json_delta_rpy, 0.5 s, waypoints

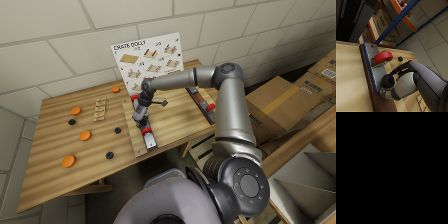R 413 -16 70, 0 0 -100, -50 87 0, 25, tips 13 13 104, 13 65 105, 6 36 57, -8 35 50. Base. Head -23 57. Camera 115 -29 594, 50 -21 -84, -39 -92 0

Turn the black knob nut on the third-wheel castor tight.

{"arm": {"position": {"x": 7.0, "y": -6.0, "z": 1.6}, "rotation": {"roll": 0.3, "pitch": -0.6, "yaw": 0.0}, "thumb": {"thumb_x": 0.2, "thumb_y": -0.4, "thumb_z": 0.0}, "index": {"index_x": 0.0, "index_y": -0.3, "index_z": 0.0}, "middle": {"middle_x": 0.0, "middle_y": 0.1, "middle_z": 4.4}, "ring": {"ring_x": 0.0, "ring_y": -1.4, "ring_z": 5.5}}, "base": {"forward": 0.2, "left": 0.0, "turn_left": 0.0}}
